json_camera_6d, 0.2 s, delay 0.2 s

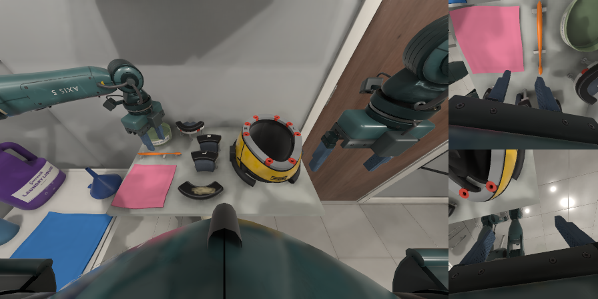R 252 32 317, 0 68 73, 100 0 0, 110. L -227 -27 498, 0 69 73, 33 -69 65, 45. Base. Head 0 47. Camera 478, 0 -68 -73
{"right": {"position": [0.252, 0.032, 0.317], "rotation": [-0.003, -0.731, 0.682, 1.000, -0.005, -0.001], "gripper": 0.110}, "left": {"position": [-0.227, -0.027, 0.498], "rotation": [-0.945, -0.236, 0.226, 0.327, -0.688, 0.648], "gripper": 0.045}, "base": [0.000, 0.000, 0.000], "head": [0.000, 0.820]}

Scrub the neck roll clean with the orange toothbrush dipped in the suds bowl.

{"right": {"position": [0.252, 0.032, 0.317], "rotation": [-0.003, -0.731, 0.683, 1.000, -0.005, 0.000], "gripper": 0.110}, "left": {"position": [-0.221, -0.043, 0.549], "rotation": [-1.000, 0.017, -0.004, -0.015, -0.736, 0.677], "gripper": 0.040}, "base": [0.000, 0.000, 0.000], "head": [0.000, 0.819]}
